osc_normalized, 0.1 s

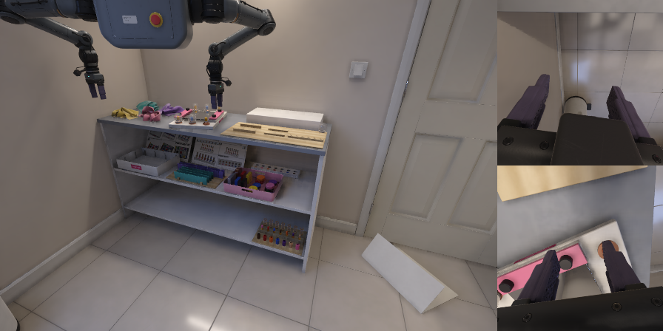R 280 -222 947, 0 0 -100, -92 40 0, 55. L 301 450 992, 0 0 -100, -53 -85 0, 76. Base. Camera -1108 -375 1239, 90 -2 -44, -2 -100 1

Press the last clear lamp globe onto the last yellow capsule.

[-0.005, -0.147, -0.004, 0.000, 0.000, 0.000, -0.18, 0.000, 0.000, 0.000, 0.000, 0.000, 0.000, -0.63, 0.000, 0.000, 0.000]
